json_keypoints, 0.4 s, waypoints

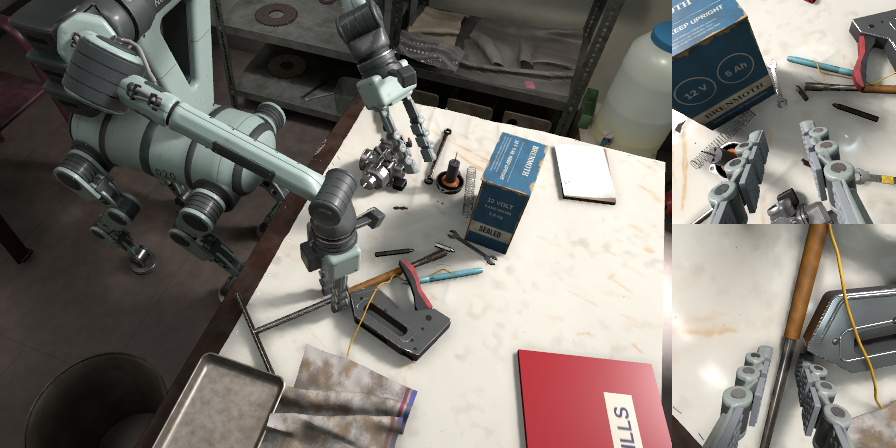R 650 -437 20, 0 0 -100, 74 -68 0, 24. L 710 -184 129, 58 -28 -77, -44 -90 0, 33. Camera 825 -869 793, -23 58 -78, 93 37 0
{"right": {"points": [650.4, -436.8, 140.0, 633.6, -421.8, 20.0, 666.3, -451.8, 19.9]}, "left": {"points": [640.6, -150.0, 221.5, 697.9, -208.0, 129.4, 721.4, -160.2, 129.4]}}

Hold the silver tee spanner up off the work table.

{"right": {"points": [650.1, -436.7, 140.1, 642.5, -430.0, 20.1, 657.3, -443.5, 20.1]}, "left": {"points": [640.5, -150.0, 221.6, 697.8, -207.9, 129.6, 721.3, -160.1, 129.5]}}
